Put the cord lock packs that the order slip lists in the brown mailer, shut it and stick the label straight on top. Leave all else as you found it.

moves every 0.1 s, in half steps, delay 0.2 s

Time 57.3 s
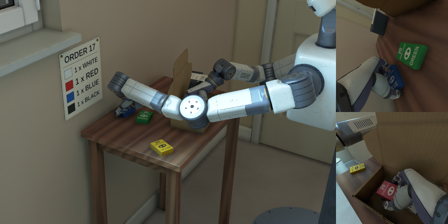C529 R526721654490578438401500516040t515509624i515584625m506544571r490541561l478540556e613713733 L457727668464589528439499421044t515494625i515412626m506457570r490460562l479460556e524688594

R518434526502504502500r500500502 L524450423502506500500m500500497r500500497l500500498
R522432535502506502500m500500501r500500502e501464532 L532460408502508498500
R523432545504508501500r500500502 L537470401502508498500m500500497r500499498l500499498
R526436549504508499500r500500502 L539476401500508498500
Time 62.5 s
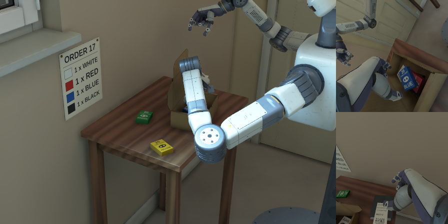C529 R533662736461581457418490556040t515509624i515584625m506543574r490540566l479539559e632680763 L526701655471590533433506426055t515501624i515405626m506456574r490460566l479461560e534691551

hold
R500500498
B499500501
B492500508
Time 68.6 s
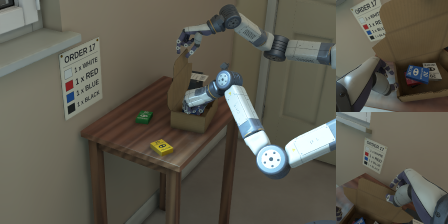C529 R515666672461589475410469531008t515530624i515563625m506543574r490540566l479539559e615676716 L525708634493594533599511490015t515474624i515432625m507456574r490460566l478461560e585707550

Rt500501500i500498500m500500501r500499500l501500500
Rt500497501i500504501r500500501 Lt499502500
Ri499507502l500500502
R498500500l500500501
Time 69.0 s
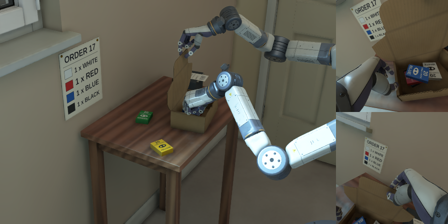C529 R516667672461589475410469531001t515535623i516558624m506543573r490540565l479539558e615676716 L525709634493594533599511490014t516473624i515432625m507456574r490460566l478461560e585707550

R496500501 Lt499503500
hold
Lt499503501
hold
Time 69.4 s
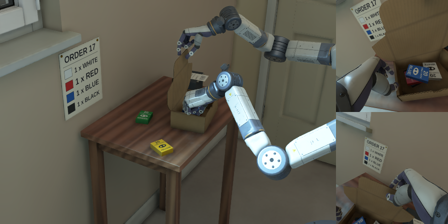C529 R515666672461589475410469531007t515530624i515563625m506544575r490540566l479539560e615676716 L525709634493594533599511490015t516474624i515432625m507456574r490460566l478461560e585707550

hold
Rt500505500i501495500 Lt498503501
hold
Ri501495500 Lt498504501
Rt500504500i500495500
Rt500504500i500495500 Lt498504500
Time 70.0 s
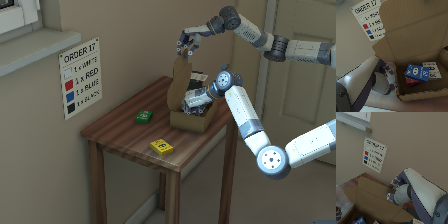C529 R515666672461589475410469531002t515534624i516559626m506544575r490540566l479539560e615676716 L525708634493594533599511490015t515474625i515432625m507456574r490460566l478461560e585707550

Rt500504500i500495500
Rt500504500i501495500
Rt500503499i501496499 Lt498504500
Rt501510496i502488495m500500497r500500498l500500498
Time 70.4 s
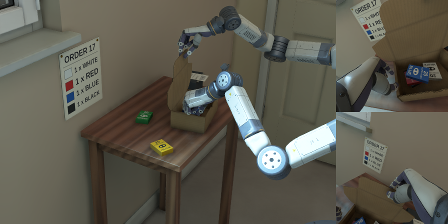C529 R515666672461589475410469531000t515538625i516554626m506543575r490540566l479539560e615676716 L525709634493594533599511490015t515474624i515432625m507456574r490460566l478461560e585707550

Rt502518492i503482491r500500497
R504504499500500502500t502524490i503482491m500500497l501500497
R514504496503500508500t502527490i503482492m500500497r500500497l501501497e515508516
R527504494504500515500t501524491i503479491m500500497r500500497e524516525 Lt498503501
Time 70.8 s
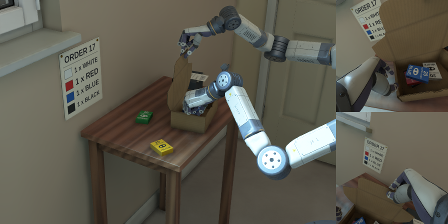C529 R515667672462589475410470531000t516538624i517550625m506544572r490540564l479539558e615676716 L525709634493594533599511490016t515475624i515432625m507456574r490460566l478461560e585707550

R541508488508500525500t501521492i503477490m500500497l501500498
R545514487511500531500i504475489m500500497r500500497l500500498
R541522488511500535500 L500506500500500498500
R529530489511500535500i504476489m500500497r500501497l500500498
